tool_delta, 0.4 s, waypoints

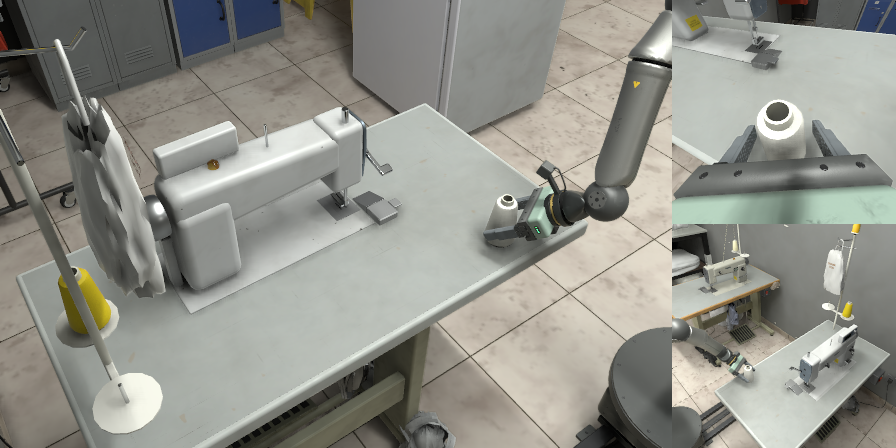R 316 944 962, -70 60 38, 48 0 88, 80. Base. Camera 992, -1 70 71, 100 1 0

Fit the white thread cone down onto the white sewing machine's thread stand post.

R500500500500500500490
